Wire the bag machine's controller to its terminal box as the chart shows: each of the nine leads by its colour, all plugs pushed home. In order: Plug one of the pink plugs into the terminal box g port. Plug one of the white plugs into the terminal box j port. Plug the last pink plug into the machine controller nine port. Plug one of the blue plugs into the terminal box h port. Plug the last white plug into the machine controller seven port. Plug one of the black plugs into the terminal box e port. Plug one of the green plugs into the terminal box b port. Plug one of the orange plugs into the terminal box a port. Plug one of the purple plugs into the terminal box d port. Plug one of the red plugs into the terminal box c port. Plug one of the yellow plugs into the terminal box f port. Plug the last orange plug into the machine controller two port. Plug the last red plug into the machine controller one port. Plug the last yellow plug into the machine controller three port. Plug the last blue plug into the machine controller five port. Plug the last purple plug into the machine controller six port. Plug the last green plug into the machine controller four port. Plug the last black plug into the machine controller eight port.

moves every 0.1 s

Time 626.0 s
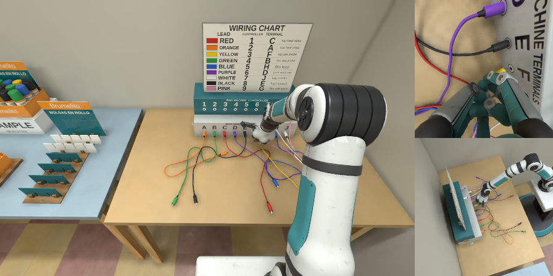C545 R563671413499594534594489531016t500524605i511496646m508511646r505490626l523509579e553551310 E500545

hold
hold
hold
hold
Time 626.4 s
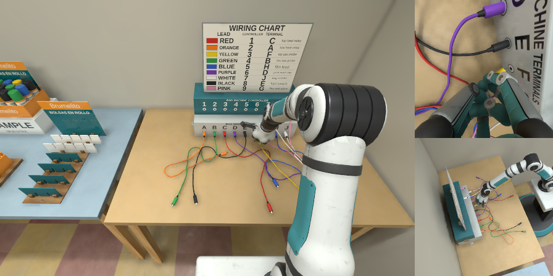C545 R563671413499594534594489531016t500524605i511496646m508511646r504490626l523509580e553551310 E500545

R501499503498503500500
R503499505497505500500
R502499503497504500500
R501499500
